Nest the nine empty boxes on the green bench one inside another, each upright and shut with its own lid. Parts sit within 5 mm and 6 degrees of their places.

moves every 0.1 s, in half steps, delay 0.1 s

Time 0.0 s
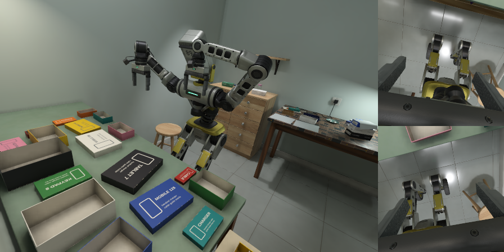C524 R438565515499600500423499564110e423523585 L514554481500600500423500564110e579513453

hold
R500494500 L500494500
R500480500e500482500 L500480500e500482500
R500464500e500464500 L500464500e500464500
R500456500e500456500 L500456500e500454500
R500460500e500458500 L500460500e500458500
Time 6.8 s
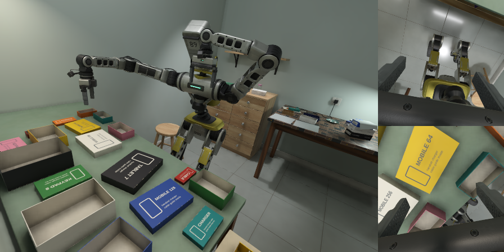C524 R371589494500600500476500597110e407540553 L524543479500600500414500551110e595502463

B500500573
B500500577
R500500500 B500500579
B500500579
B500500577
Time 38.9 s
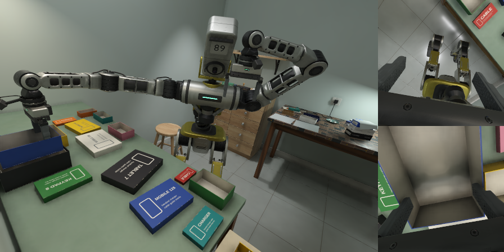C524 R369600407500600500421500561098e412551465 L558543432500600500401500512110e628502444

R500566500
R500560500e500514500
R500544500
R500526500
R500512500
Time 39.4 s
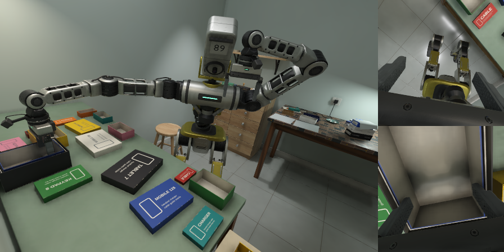C524 R369615407500600500421500561098e412555465 L558543432500600500401500512110e628502444

hold
hold
R502500500500502500490
R500500500500502500490
R500500500500500500490
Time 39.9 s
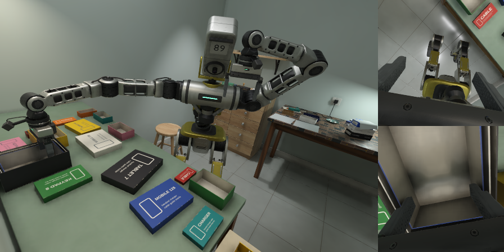C524 R369616407500600500422500562088e412555465 L558543432500600500401500512110e628502444

hold
R500500500500500500510
hold
hold
hold
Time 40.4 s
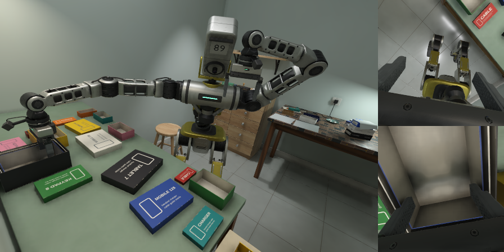C524 R369616407500600500422500562090e412555465 L558543432500600500401500512110e628502444

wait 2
R500482500
R500460500
R498440504500506500500
R495434509500514500500
R490454517500524500500
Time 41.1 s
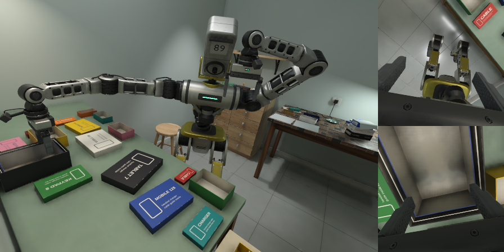C524 R368605408500600500425500566090e411551466 L558543432500600500401500512110e628502444

R487484524500532500480
R485500526500536500500
R487500526500538500500
R487500526500538500500
R485500526500538500500
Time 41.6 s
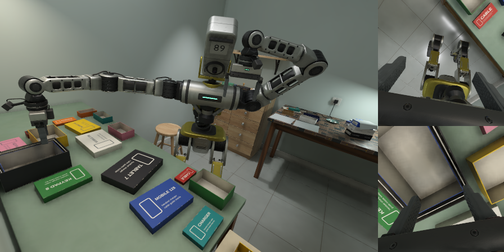C524 R365602415500600500450500586070e409551471 L558543432500600500401500512110e628502444

R485500526500538500500
R485500526500538500500
R485500526500536500500
R487500526500536500500
R487500526500538500500
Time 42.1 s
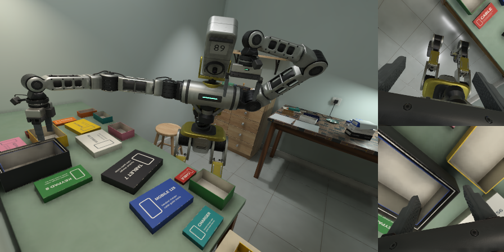C524 R361602422500600499483500598070e408552477 L558543432500600500401500512110e628502444

R485500526500538500500
R485500526502536500500
R485500526502536500500
R485500526500538500500
R485500526500538500500
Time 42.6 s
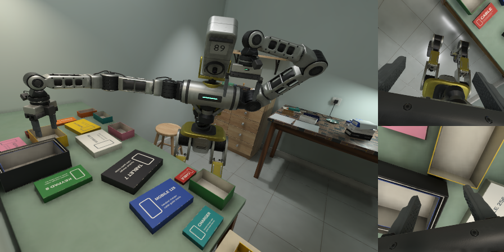C524 R357602429500600500518500598070e407553480 L558543432500600500401500512110e628502444

R487500526500536500500
R487500526500536500500
R485500526500538500500
R483502526500538500500
R479510529500532500500
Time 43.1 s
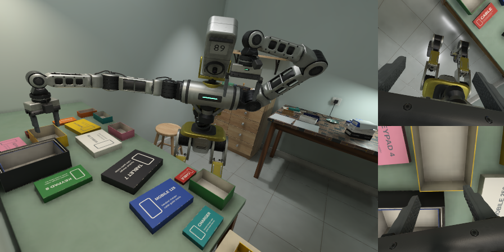C524 R353602435500600500547500588070e407553483 L558543432500600500401500512110e628502444

R477520529500526500500
R484536520500516500500e500502502
R493546507e502504502
R498532500
R500512500
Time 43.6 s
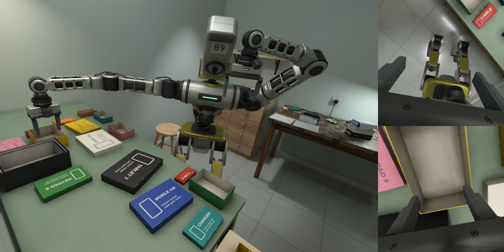C524 R350611440500600500561500579070e407554485 L558543432500600500401500512110e628502444

hold
hold
R502516500
R502530500
R500536500
R500532500
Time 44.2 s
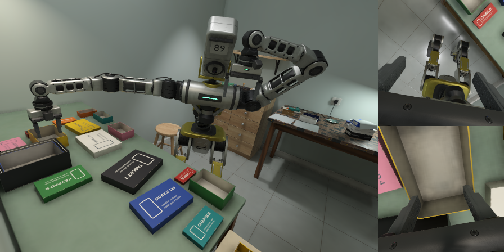C524 R350615440500600500561500579070e407556485 L558543432500600500401500512110e628502444

R500520500
R500506500500500500518
hold
hold
hold
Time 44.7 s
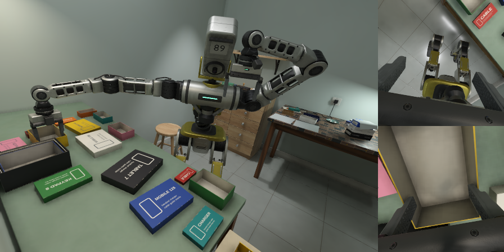C524 R350619440500600500561500579085e407556484 L558543432500600500401500512110e628502444

R500498500
R500492500
R500480500
R500454500
R500428500
R502408498500498500500
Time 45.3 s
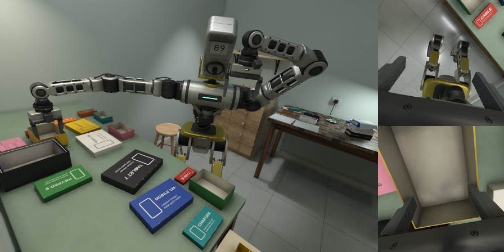C524 R350614440500600500561500579085e406555485 L558543432500600500401500512110e628502444

R505404495500494500500
R513428486500482500500
R520460478502472500500
R523486473502466500500
R521496471500464500500
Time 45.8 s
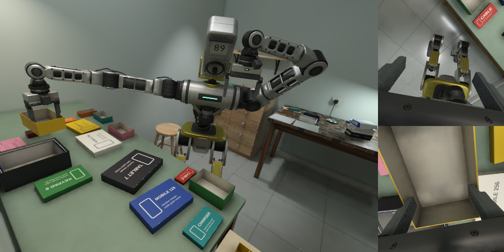C524 R352594437500600500551500586085e407551483 L558543432500600500401500512110e628502444

R519502474500464500500
R521502473500464500500
R519502474500464500500e503492494
R519500474500464500500
R517500474500464500500
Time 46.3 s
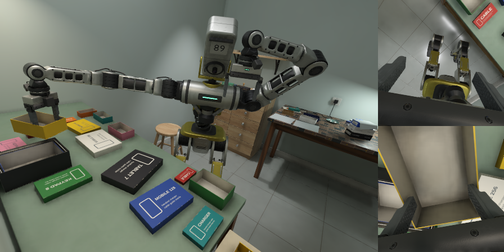C524 R358594430500600500520500598085e407550481 L558543432500600500401500512110e628502444

R517502474500464500500
R515502474500464500500
R515500474500464500500
R513500476500466500500
R513500474498466500500
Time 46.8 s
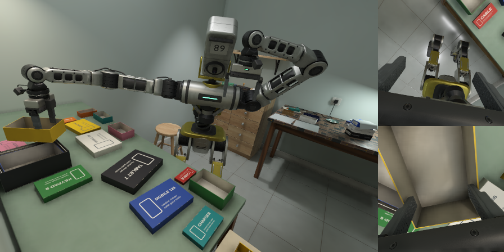C524 R362594423500600500486500599085e408549477 L558543432500600500401500512110e628502444

R513500472498464500500
R511502475500464500500
R511502475500466500500
R511500473500466500500
R509500471500464502500
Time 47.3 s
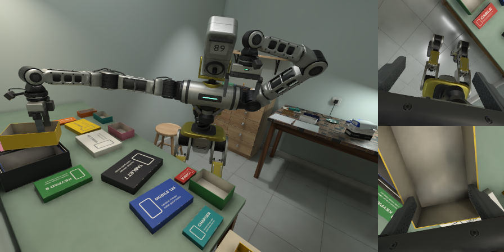C524 R365595415500600500452500588085e410549471 L558543432500600500401500512110e628502444

R507500471500464502500
R507500471500464500500
R509502473500466500500
R507502477500472500500
R504500483500478500500
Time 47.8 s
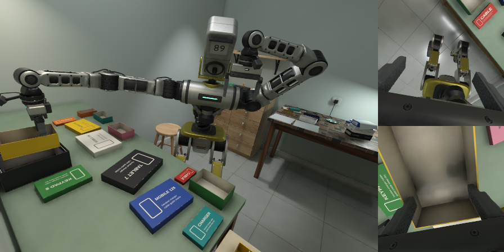C524 R368595408500600500426500567085e413548463 L558543432500600500401500512110e628502444

R501498490
R500500496
hold
hold
R498522500
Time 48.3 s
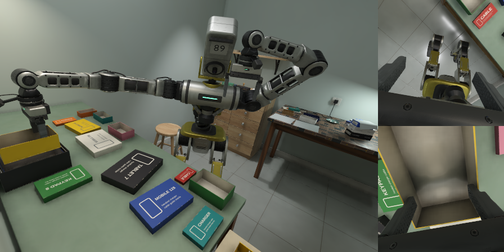C524 R368595406500600500422500562085e414548460 L558543432500600500401500512110e628502444

R498546500
R498562500e495518511
R500564500
R500562500
R500558500
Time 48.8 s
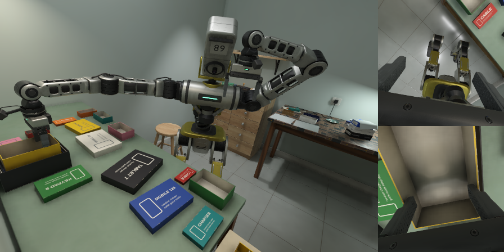C524 R368607406500600500422500562085e413552462 L558543432500600500401500512110e628502444

R500544500
R500528500
R500512500
hold
hold
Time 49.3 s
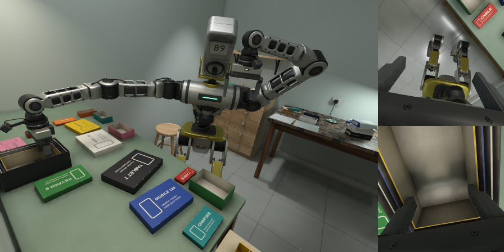C524 R368617406500600500422500562085e413557462 L558543432500600500401500512110e628502444

R500500500500500500490
R500500500500500500490
hold
hold
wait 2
R500500500500500500503
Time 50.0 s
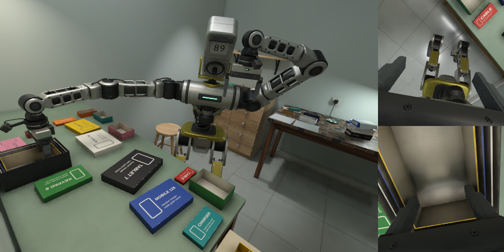C524 R368617406500600500422500562075e413557462 L558543432500600500401500512110e628502444

L496502500500498502500
L492502501502496504500
L488504501505492507500
L482506502509488511500
L474506505512484515500
